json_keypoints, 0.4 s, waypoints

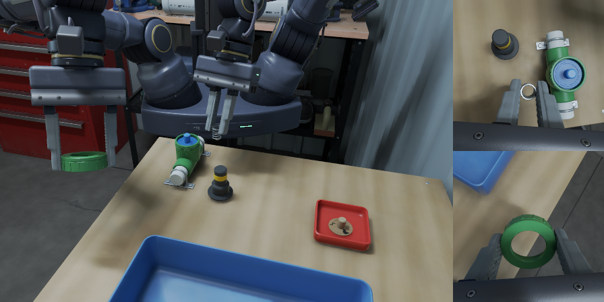R 612 -236 151, 44 -3 -90, 26 -95 16, 56. L 450 -43 99, 35 -22 -91, -53 -85 0, 17. Camera 1014 -87 433, -82 9 -57, 10 99 2
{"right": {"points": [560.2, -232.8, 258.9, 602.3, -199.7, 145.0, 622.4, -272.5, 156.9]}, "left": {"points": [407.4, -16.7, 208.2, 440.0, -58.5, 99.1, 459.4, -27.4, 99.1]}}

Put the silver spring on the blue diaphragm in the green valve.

{"right": {"points": [560.3, -233.2, 258.8, 603.7, -204.8, 145.6, 621.3, -268.3, 156.0]}, "left": {"points": [403.3, -66.8, 231.0, 434.3, -108.0, 121.6, 451.9, -84.0, 121.6]}}
